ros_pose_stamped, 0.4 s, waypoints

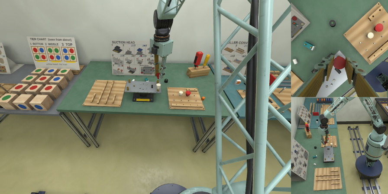R 774 154 170, 0 -2 -100, -77 -64 2, 37. Camera 60 214 673, 69 3 -72, 5 -100 0
pose: {position: {x: 0.7736, y: 0.1538, z: 0.1704}, orientation: {x: 0.905, y: -0.424, z: 0.002, w: 0.010}}
gripper: {position: 0.0366}

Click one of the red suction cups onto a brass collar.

pose: {position: {x: 0.7742, y: 0.1555, z: 0.1596}, orientation: {x: 0.906, y: -0.422, z: -0.003, w: -0.001}}
gripper: {position: 0.0280}
